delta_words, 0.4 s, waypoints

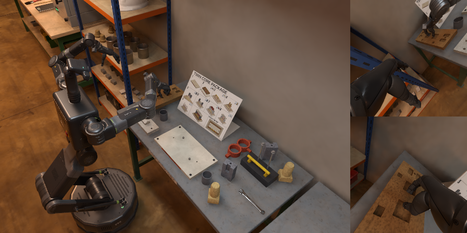R -89 1279 1573, 0 100 0, 82 0 58, 27, tips 12 26 124, 17 68 125, 7 69 125, -10 43 56, -22 42 51. L -467 1088 1696, 0 100 0, -96 0 -28, 96, tips 15 12 123, 21 -106 124, 4 -106 125, -13 -107 122, -28 -104 102. Base. Camera 2185, 0 69 72, 100 0 0

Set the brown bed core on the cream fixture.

R up 11 tipaway 0 close 15t511553467i502471489m498471485r500500500l500500500 L left 1 near 1 tipaway 0 B500500500
